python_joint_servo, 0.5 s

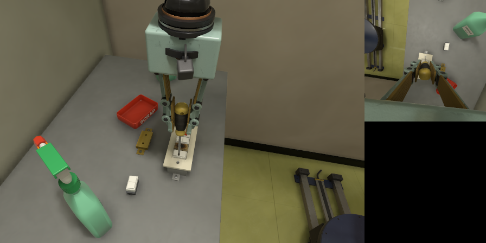R joints 2 52 80 0 49 86, 946 -38 243, -1 -1 -100, 100 3 -1, 31. Torso joints 205. Base. Camera 903 312 631, 8 -67 -74, -98 -17 5
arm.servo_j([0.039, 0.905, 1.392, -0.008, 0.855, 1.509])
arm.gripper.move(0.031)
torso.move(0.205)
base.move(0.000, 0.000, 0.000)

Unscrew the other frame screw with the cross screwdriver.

arm.servo_j([0.040, 0.908, 1.381, 0.000, 0.863, 2.322])
arm.gripper.move(0.000)
